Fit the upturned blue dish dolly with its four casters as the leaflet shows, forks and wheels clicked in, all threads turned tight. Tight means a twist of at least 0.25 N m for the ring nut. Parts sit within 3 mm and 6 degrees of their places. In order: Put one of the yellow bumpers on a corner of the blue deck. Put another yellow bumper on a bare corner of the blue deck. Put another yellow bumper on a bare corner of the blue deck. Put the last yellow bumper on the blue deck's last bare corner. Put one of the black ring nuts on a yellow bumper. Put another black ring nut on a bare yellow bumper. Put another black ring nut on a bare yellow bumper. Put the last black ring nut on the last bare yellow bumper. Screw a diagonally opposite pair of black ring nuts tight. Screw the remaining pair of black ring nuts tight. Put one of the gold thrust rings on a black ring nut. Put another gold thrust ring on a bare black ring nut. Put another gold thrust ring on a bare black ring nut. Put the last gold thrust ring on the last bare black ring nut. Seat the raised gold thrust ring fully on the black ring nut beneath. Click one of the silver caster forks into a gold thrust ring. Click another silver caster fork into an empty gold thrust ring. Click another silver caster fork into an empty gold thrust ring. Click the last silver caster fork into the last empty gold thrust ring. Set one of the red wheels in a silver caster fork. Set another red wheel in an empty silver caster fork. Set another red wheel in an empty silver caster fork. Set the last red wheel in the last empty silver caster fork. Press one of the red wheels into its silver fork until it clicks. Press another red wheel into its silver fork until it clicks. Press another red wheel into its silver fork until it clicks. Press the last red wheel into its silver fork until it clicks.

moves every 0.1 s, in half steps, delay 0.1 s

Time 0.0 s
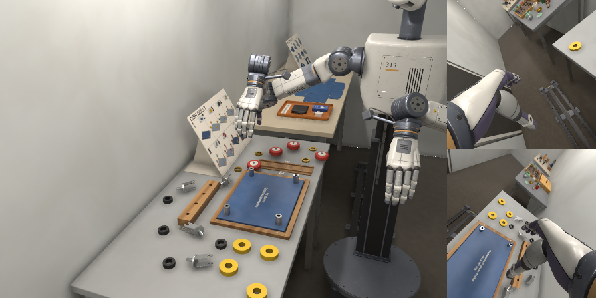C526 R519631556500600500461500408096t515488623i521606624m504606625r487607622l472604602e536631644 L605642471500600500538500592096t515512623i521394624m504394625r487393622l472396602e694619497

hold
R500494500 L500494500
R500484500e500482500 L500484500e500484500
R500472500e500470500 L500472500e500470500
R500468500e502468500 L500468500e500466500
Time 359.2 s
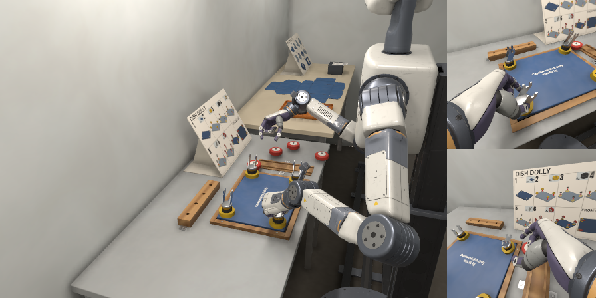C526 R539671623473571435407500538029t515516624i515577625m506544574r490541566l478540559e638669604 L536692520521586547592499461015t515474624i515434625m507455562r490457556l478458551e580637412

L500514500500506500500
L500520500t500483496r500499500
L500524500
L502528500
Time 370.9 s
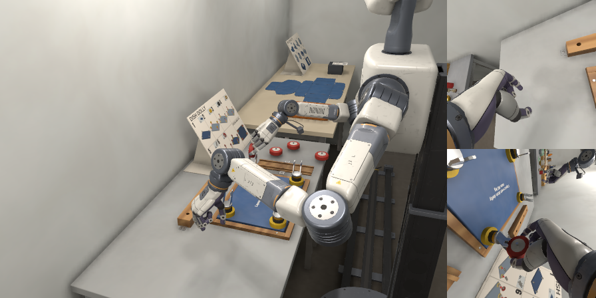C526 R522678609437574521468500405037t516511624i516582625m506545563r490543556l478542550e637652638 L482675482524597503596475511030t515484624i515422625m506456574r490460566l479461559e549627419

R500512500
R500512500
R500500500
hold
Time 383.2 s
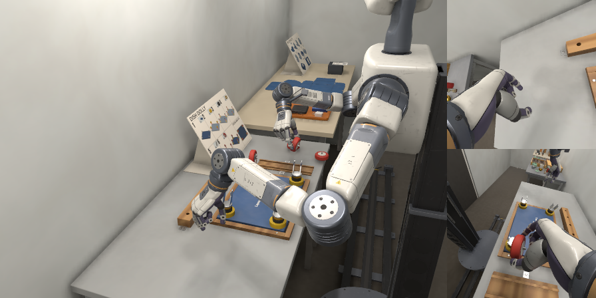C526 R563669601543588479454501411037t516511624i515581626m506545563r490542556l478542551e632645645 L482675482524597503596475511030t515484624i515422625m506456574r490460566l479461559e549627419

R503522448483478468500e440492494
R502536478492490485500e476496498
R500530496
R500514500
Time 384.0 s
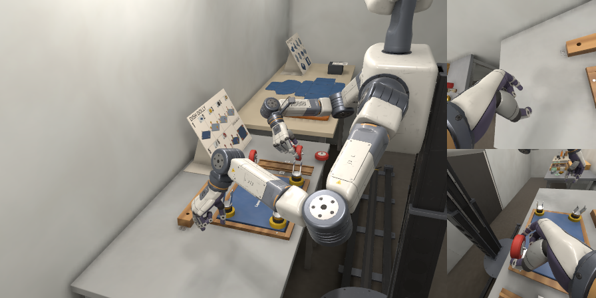C526 R565674592562575478467500405037t516511624i515581626m506545563r490542556l478542551e619645643 L482675482524597503596475511030t515484624i515422625m506456574r490460566l479461559e549627419

hold
hold
R498500502502502502500
R496504502
R498506502
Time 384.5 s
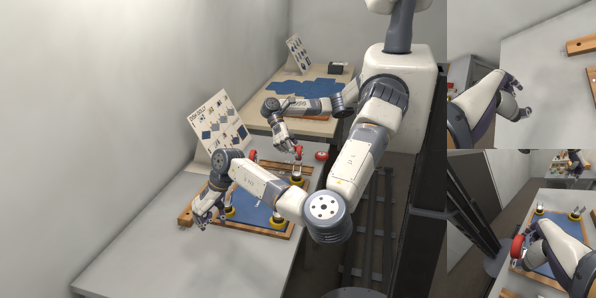C526 R565674592562576478467500406037t516511624i515581626m506545563r490542556l478542551e619645643 L482675482524597503596475511030t515484624i515422625m506456574r490460566l479461559e549627419

R500510500
R500510500
R500512500
R500510500
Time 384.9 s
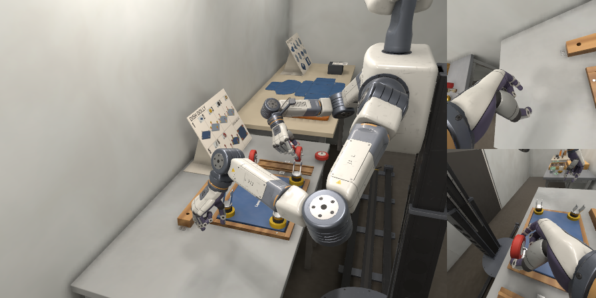C526 R564676592561576478466500406037t516511624i515581626m506545563r490542556l478542551e619645642 L482675482524597503596475511030t515484624i515422625m506456574r490460566l479461559e549627419

R500512500
R500512500
R500512500
R500510500
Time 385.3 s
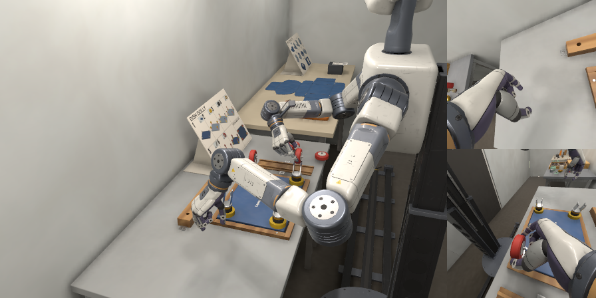C526 R564678592561576478466500406037t516511624i515581626m506545563r490542556l478542551e619646642 L482675482524597503596475511030t515484624i515422625m506456574r490460566l479461559e549627419

R500510500
R500512500
R500512500
R500512500
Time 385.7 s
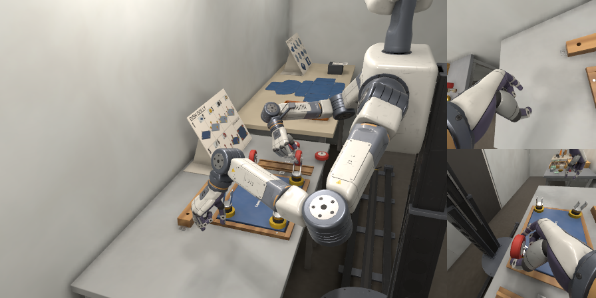C526 R564680592561576478466500406037t516511624i515581626m506545563r490542556l478542551e620646641 L482675482524597503596475511030t515484624i515422625m506456574r490460566l479461559e549627419

R500510500
R500512500
R500512500
R500512500
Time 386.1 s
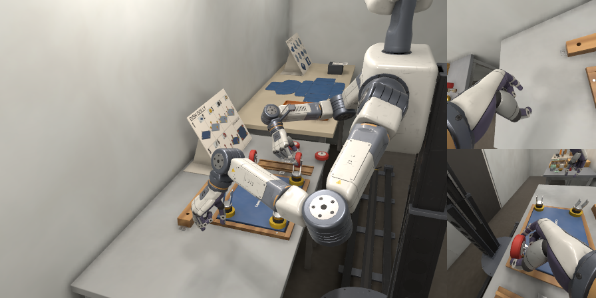C526 R564682592561576478466500406037t516511624i515581626m506545563r490542556l478542551e620647641 L482675482524597503596475511030t515484624i515422625m506456574r490460566l479461559e549627419

R500510500
R500510500
R500510500
hold
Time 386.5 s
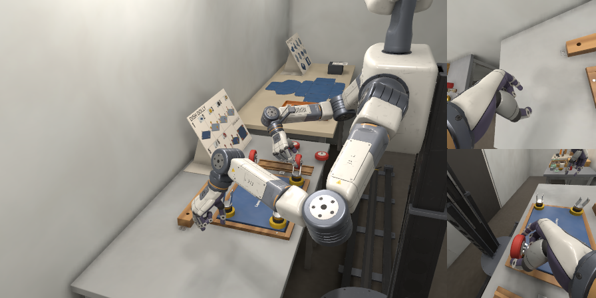C526 R564684592561576478466500406037t516511625i515581626m506545563r490542556l478542551e620647640 L482675482524597503596475511030t515484624i515422625m506456574r490460566l479461559e549627419

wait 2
Rt501515498i501485498
Rt500505500i500495500
Rt500499500i500501500
Rt500497500i500503500
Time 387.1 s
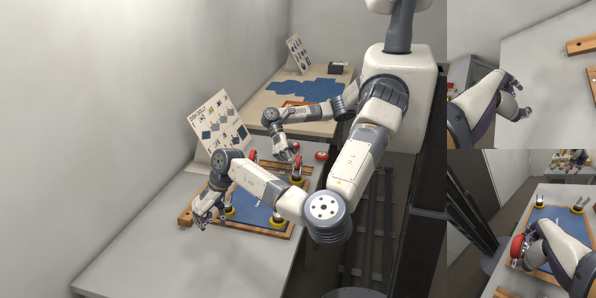C526 R564685592561576478466500406038t516511624i515582626m506545563r490542556l478542551e620647640 L482675482524597503596475511030t515484624i515422625m506456574r490460566l479461559e549627419

Rt500495500i500504500
Rt500490500i500510500m500499505r500500503l500499502
Rt500493500i500508500m500498507r500499504l501498506
Rm500498508r500500505
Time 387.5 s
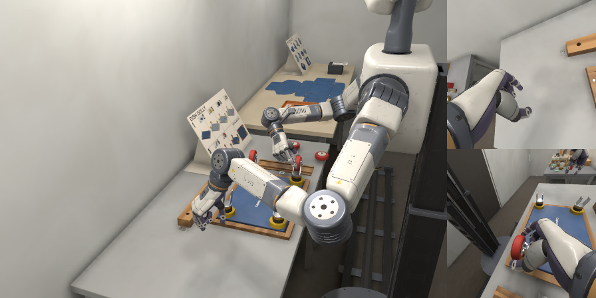C526 R564685592561576478466500406046t515505625i515588626m506544564r490542557l478541552e620647640 L482675482524597503596475511030t515484624i515422625m506456574r490460566l479461559e549627419

Rm500500506r500500504l500499502
Ri500499500m500501504r500500503l500500502
R496496500m500501503l500500502
R483476504r500500502
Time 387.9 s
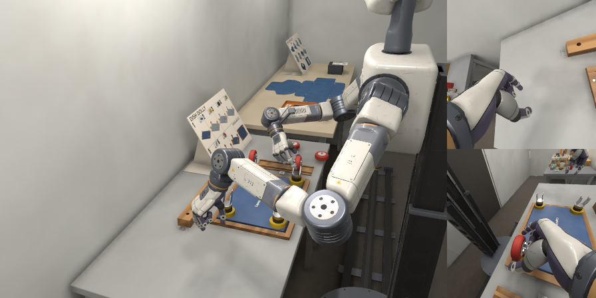C526 R564685592561576478466500406052t515501625i515593626m506543572r490542562l478539556e620647640 L482675482524597503596475511030t515484624i515422625m506456574r490460566l479461559e549627419

R472452515r500500502
R480434538l501500501
R502436562r500499501e505452549
R529456589r500499501e534446560
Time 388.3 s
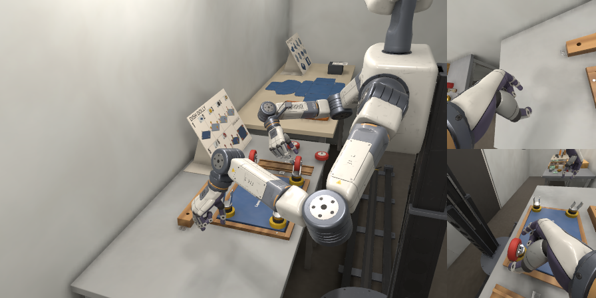C526 R561676597561576478466500406052t515501625i515592626m506543574r490542565l479539559e617643644 L482675482524597503596475511030t515484624i515422625m506456574r490460566l479461559e549627419

R547482605l500500501e551452554
R557506611498500500500r500499501e558454544
R557520611e554450542
R553532608
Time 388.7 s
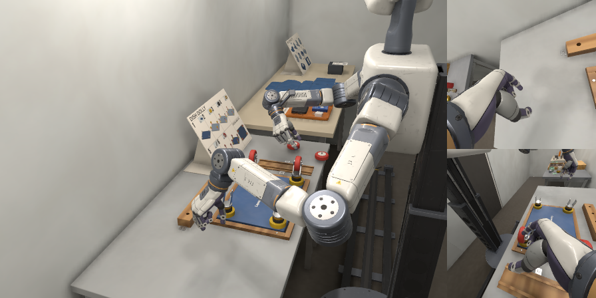C526 R568673614561576478466500406052t515501625i515592626m506543574r490541566l478539560e625636652 L482675482524597503596476511030t515484624i515422625m506456574r490460566l479461559e549627419

R551544604500498502500
R550552600
R549558594
R542558583500500500500
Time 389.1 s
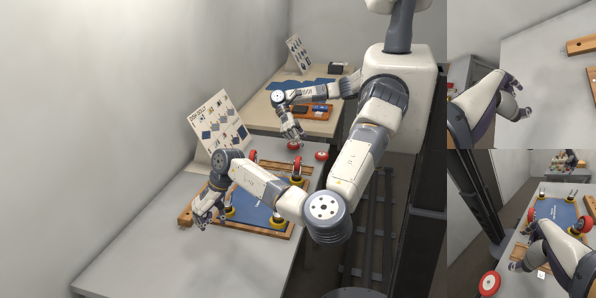C526 R578680633560577478467499406052t515501625i515592626m506543574r490540566l478539560e633630656 L482675482524597503596475511030t515484624i515422625m506456574r490460566l479461559e549627419

R535554570
R527542553
R518530538
R510516521
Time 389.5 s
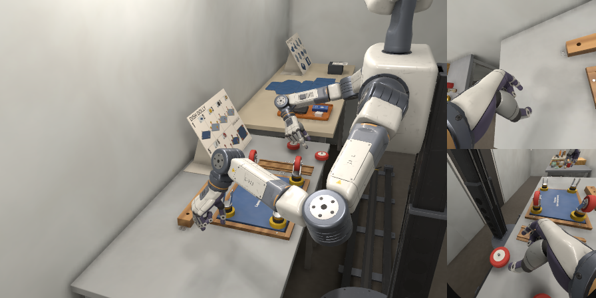C526 R586690648560577477466498406052t515501625i515592626m506543574r490540566l478539560e633630656 L482675482524597503596475511030t515484624i515422625m506456574r490460566l479461559e549627419

hold
hold
R500500500
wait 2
R521512488500486500500
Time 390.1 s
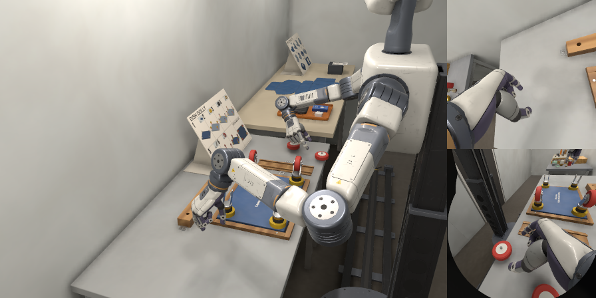C526 R587692650560577478467499406052t515501625i515592626m506543574r490540566l478539560e633630656 L482675482524597503596475511030t515484624i515422625m506456574r490460566l479461559e549627419

R541524478500472502500
R555536472500466502500
R553538475500470502500
R546542483500482500500
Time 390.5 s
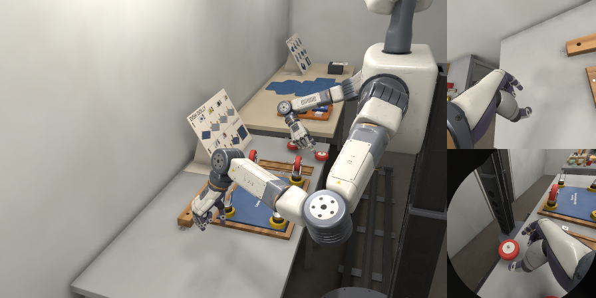C526 R596698646562577489485499401052t515501625i515592626m506543574r490540566l478539560e637632655 L482675482524597503596475511030t515484624i515422625m506456574r490460566l479461559e549627419

R535540490500492500500
R524536497
R516526498
R510514499
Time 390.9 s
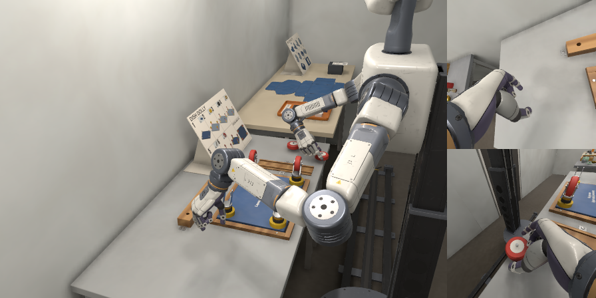C526 R601704645563577492489499401052t515501625i515592626m506543574r490540566l478539560e639633655 L482675482524597503596475511030t515484624i515422625m506456574r490460566l479461559e549627419

R504506498
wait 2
Rt500505500i500495500
Rt500511500i500489500
Rt500511500i500489500
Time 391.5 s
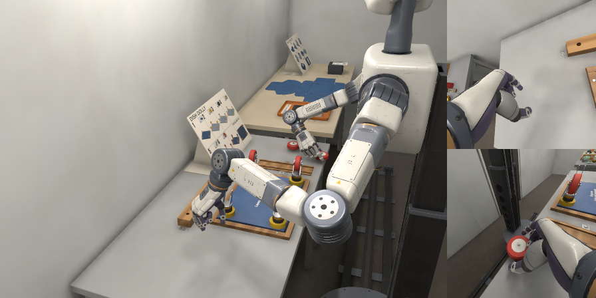C526 R602706645563577492489499401051t515502625i515591626m506543574r490540566l478539560e639633654 L482675482524597503596475511030t515484624i515422625m506456574r490460566l479461559e549627419

Rt500511500i500489500
Rt500499500i500500499
Rt500506500i501493500m500500499r500500499l501500499
Rt500514499i501486499m500500497r500500497l501500497
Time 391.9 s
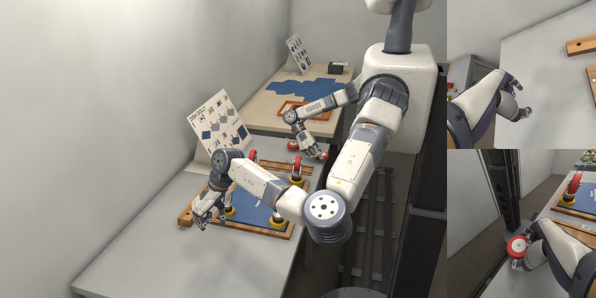C526 R602706645563577492489499401039t515509625i515583626m506543574r490540566l478539560e639633654 L482675482524597503596475511030t515484624i515422625m506456574r490460566l479461559e549627419

Rt501519498i502482498
Ri501483498m500500497r500500497
Rt501520497i501480497m500500497r500500497l501500497
Rm500500497
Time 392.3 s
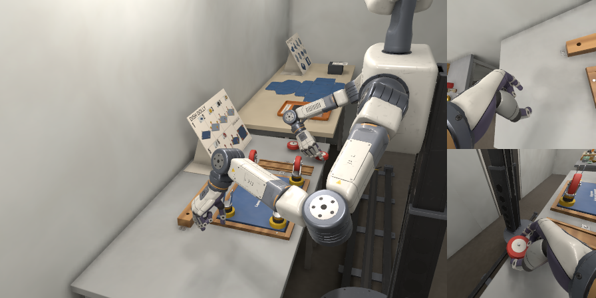C526 R602706645563577492489499401037t515510625i515581625m506543571r490540563l479539557e639633654 L482675482524597503596475511030t515484624i515422625m506456574r490460566l479461559e549627419

Rm500500497r500500497
Rm500500497r500501497l500500498
hold
R498482500m500500497r500501497l500500498e505486509
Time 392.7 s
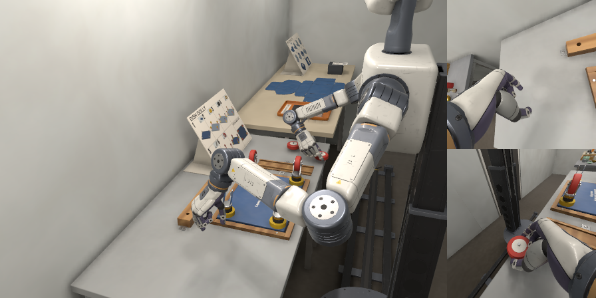C526 R602706645563577492489499401037t515510624i514581625m506544567r490540559l479539554e639633654 L482675482524597503596475511030t515484624i515422625m506456574r490460566l479461559e549627419

R496448498e516470518
R480422482501502508500e524460523
R455418453504504521500t501520498i503481497m500501498r500501499l500501499
R433426427505504531500
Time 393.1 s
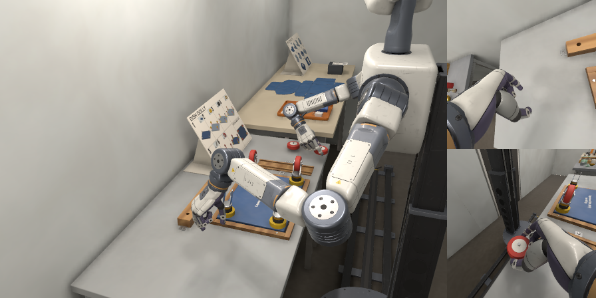C526 R599696643560580492488499401037t515510624i514581625m506544564r490541557l479539552e641629657 L482675482524597503596475511030t515484624i515422625m506456574r490460566l479461559e549627419

R422432415504506535500
R419438413504506537500r499501499l500501499
R415440413504508539500
R413444408504506539500
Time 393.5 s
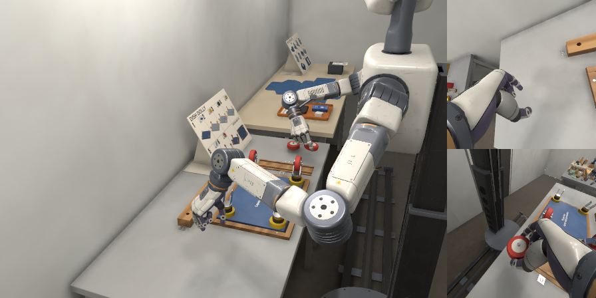C526 R584684627540591494485500401038t515510624i515581625m506545563r490542556l478541551e644626658 L482675482524597503596475511030t515484624i515422625m506456574r490460566l479461559e549627419

R413446408506506539500
R411452406506506541500
R413458408506508541500
R413462406506508539500
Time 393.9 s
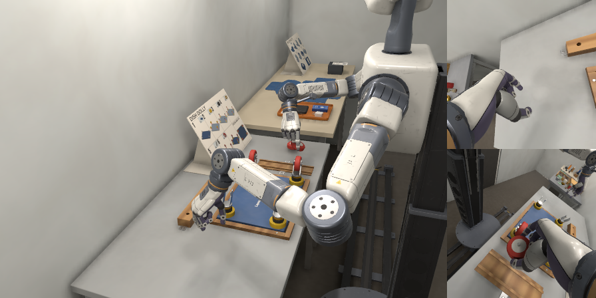C526 R564673608512599497481500402038t515510624i515581625m506545563r490542556l478541551e637630656 L482675482524597503596475511030t515484624i515422625m506456574r490460566l479461559e549627419

R413462406508508539500
R409468404508506541500
R408476404510506541500
R409484404510506541500
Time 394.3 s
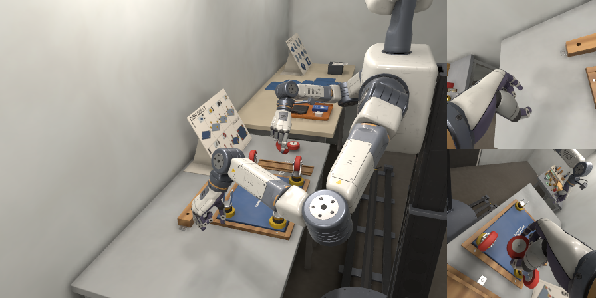C526 R548668592489599502477500403038t515510624i515581625m506545563r490542556l478541551e628636652 L482675482524597503596475511030t515484624i515422625m506456574r490460566l479461559e549627419

R409490404510508541500
R408492402510508541500
R408498402512506541500t502521498r500501500l500501500
R406502402512506541500
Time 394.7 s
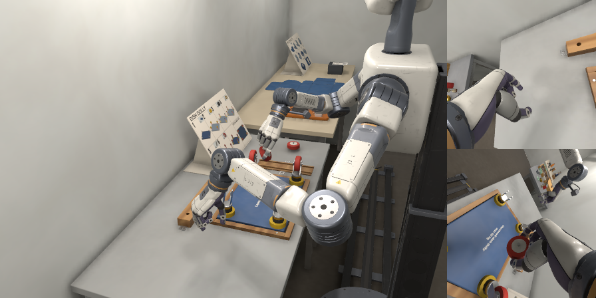C526 R527665572461591511472500404038t515510624i515581625m506545563r490542556l478541551e610646638 L482675482524597503596476511030t515484624i515422625m506456574r490460566l479461559e549627419

R408510402514506542500
R408516402514508542500
R408520402514508542500
R413522408514506538500
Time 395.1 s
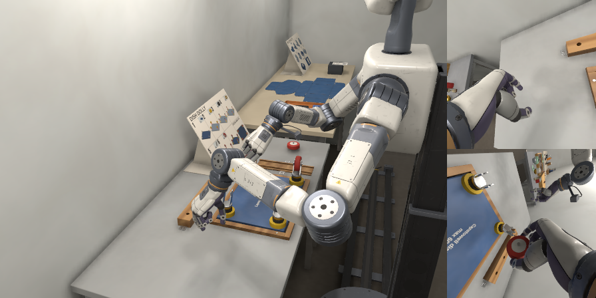C526 R510666556441579520468500405038t516510625i515581625m506545563r490543556l478542551e601651626 L482675482524597503596475511030t515484624i515422625m506456574r490460566l479461559e549627419

R422526417513504533500
R444534440509504525500
R471544469
R491542491
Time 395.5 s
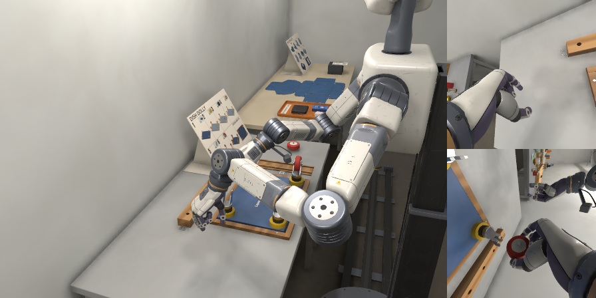C526 R496670542428564527465500406038t516510625i515581625m506545563r490543556l478542551e594656609 L482675482524597503596475511030t515484624i515422625m506456574r490460566l479461559e549627419

R500528502502500502500
hold
hold
hold
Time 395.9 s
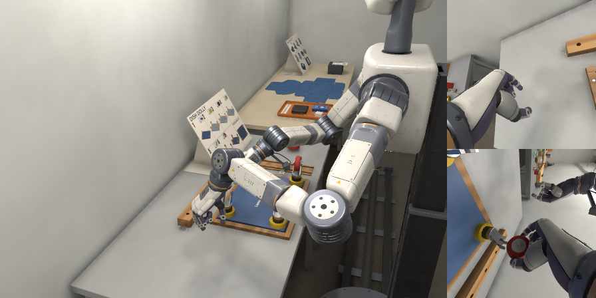C526 R495674542427563527465500406038t516510625i515581625m506545563r490543556l478542551e595658606 L482675482524597503596475511030t515484624i515422625m506456574r490460566l479461559e549627419

hold
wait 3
R498502502502498502500
R498504502502496504500
R500506502
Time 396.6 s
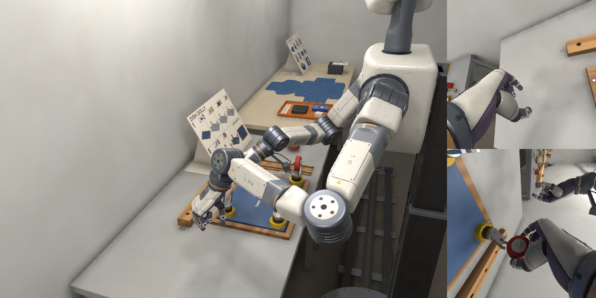C526 R495675542426562527466501406038t516510625i515581625m506545563r490543556l478542551e596657607 L482675482524597503596475511030t515484624i515422625m506456574r490460566l479461559e549627419

R500508500
R500510500
R500512500
R500512500
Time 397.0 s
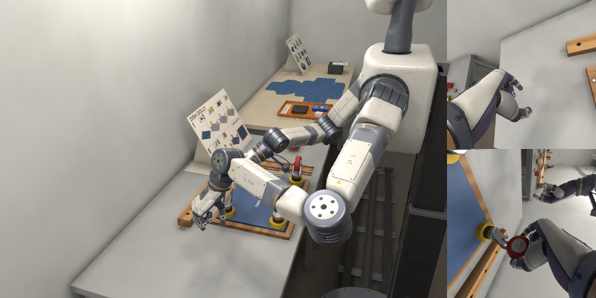C526 R495676542425561526467500406038t516510625i515581625m506545563r490543556l478542551e596658607 L482675482524597503596475511030t515484624i515422625m506456574r490460566l479461559e549627419

R500512500
R500512500
R502512500
R502512500
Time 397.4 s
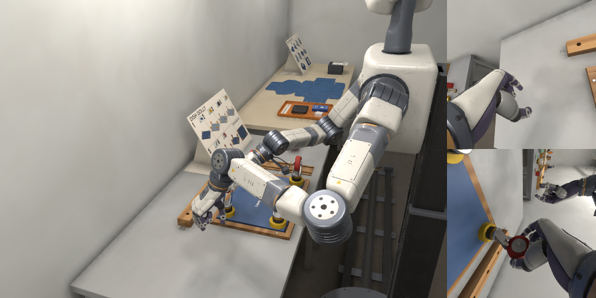C526 R495678542425561527467500406038t516510625i515581625m506545563r490543556l478542551e597658607 L482675482524597503596475511030t515484624i515422625m506456574r490460566l479461559e549627419

R500510500
R500510500
R500512500
R500512500
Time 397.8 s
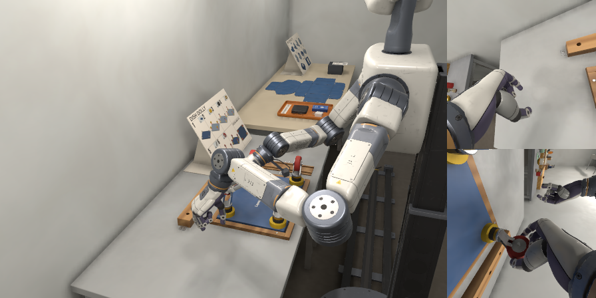C526 R495680542425561526467500406038t516510625i515581625m506545563r490543556l478542551e598659607 L482675482524597503596475511030t515484624i515422625m506456574r490460566l479461559e549627419

R500512500
R500510500
R500512500
R500512500
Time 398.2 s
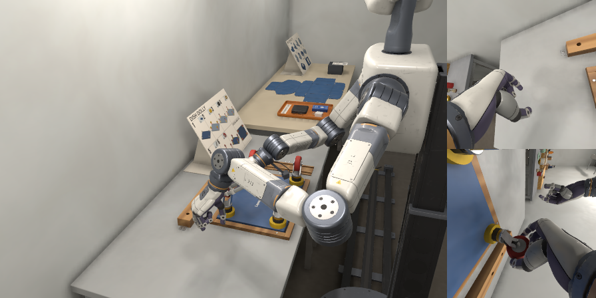C526 R495683542425561526467500406038t516510625i515581625m506545563r490543556l478542551e598659606 L482675482524597503596475511030t515484624i515422625m506456574r490460566l479461559e549627419

R500512500
R500512500
R500510500
hold
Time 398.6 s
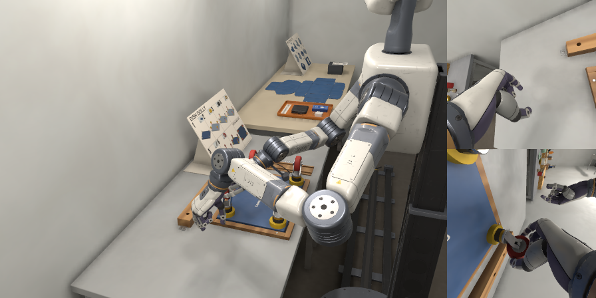C526 R495685542425561526467500406037t516511625i515581625m506545563r490543556l478542551e599660606 L482675482524597503596475511030t515484624i515422625m506456574r490460566l479461559e549627419

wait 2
Rt501515499i501485499
Rt500505500i500495500
R500500500t500499500i500501500
Rt500497500i500503500
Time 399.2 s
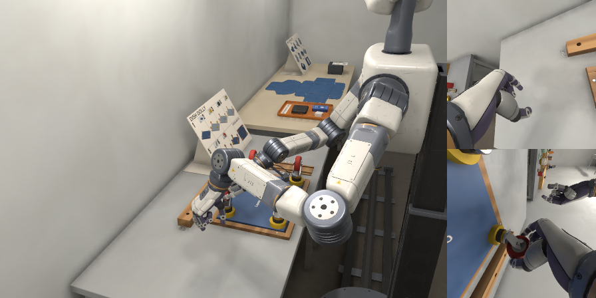C526 R495686542425561526467500406039t516510625i515582626m506545563r490543556l478542551e599660606 L482675482524597503596475511030t515484624i515422625m506456574r490460566l479461559e549627419

Rt500495500i500505500
Rt499490500i500510500m500499505r500498503l501498503
Rt499493500i500508500m500498507r500498506l501497504
Rm500499509r500499504l500499503
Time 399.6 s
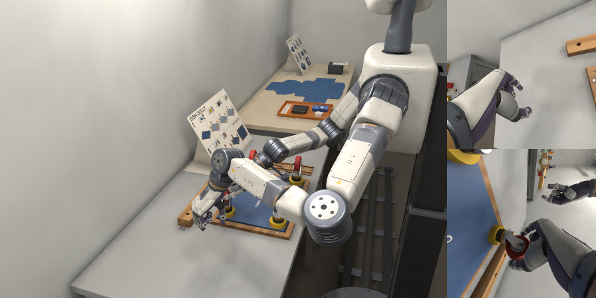C526 R495686542425561526467500406046t516505625i515588626m506544564r490542557l478542552e599660606 L482675482524597503596475511030t515484624i515422625m506456574r490460566l479461559e549627419

Rm500500506r500500503l501498503
Rm500501504r500500502l501498503
R504496498l501498503
R521476492r500500502
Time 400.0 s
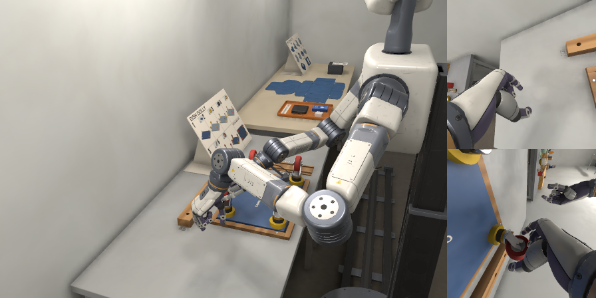C526 R495686542425561526467500406052t515501625i515593626m506543573r490541562l479539556e599660606 L482675482524597503596475511030t515484624i515422625m506456574r490460566l479461559e549627419

R543454492500502500500m500500501r500500502
R558444518496512498500r500500502l500501501
R564452557495524493500r500500502
R565472591491534491500
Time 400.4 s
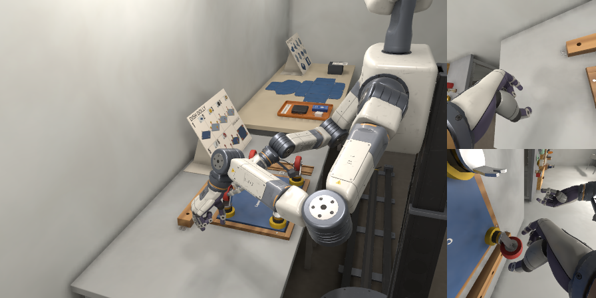C526 R502679542426561528465500406052t515501625i515593625m506544574r490541564l479538558e602661607 L482675482524597503596475511030t515484624i515422625m506456574r490460566l479461559e549627419

R561492609491540489500l501500501
R560506617491542489500r500499501
R558508617491542489500
R560508617491544489500
